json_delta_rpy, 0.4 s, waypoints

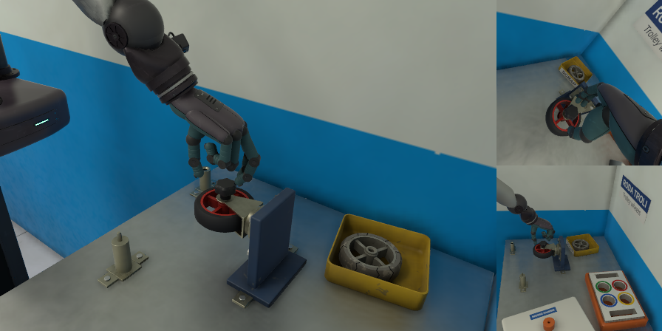R 552 93 989, 0 -1 -100, 95 31 -1, 50, tips 15 14 125, 23 80 126, 6 79 125, -10 40 66, -21 40 59. Base. Camera 812 -351 1286, -38 79 -48, 89 45 5

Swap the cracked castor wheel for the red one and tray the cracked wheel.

{"arm": {"position": {"x": -27.9, "y": -5.1, "z": 68.1}, "rotation": {"roll": -0.1, "pitch": 0.0, "yaw": 0.0}, "grip": 0.83, "thumb": {"thumb_x": 0.1, "thumb_y": -14.8, "thumb_z": 0.0}, "index": {"index_x": 0.0, "index_y": 14.8, "index_z": 0.0}, "middle": {"middle_x": 0.0, "middle_y": 14.8, "middle_z": 0.0}, "ring": {"ring_x": -0.2, "ring_y": 0.1, "ring_z": -0.8}, "little": {"little_x": 0.6, "little_y": -0.5, "little_z": 0.3}}, "base": {"forward": -0.3, "left": -0.1, "turn_left": 0.0}}
